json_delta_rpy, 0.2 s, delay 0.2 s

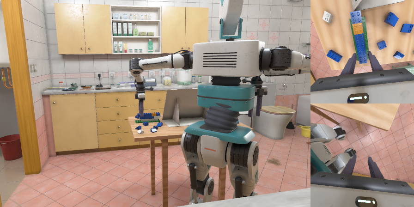R 259 -101 145, 0 0 -100, 83 -55 0, 46. L 138 685 63, 0 0 -100, -66 -75 -1, 46. Base. Camera -1121 -418 475, 78 60 -19, 61 -79 -1

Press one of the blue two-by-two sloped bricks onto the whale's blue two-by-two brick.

{"left": {"position": {"x": -0.4, "y": 0.0, "z": 23.5}}}
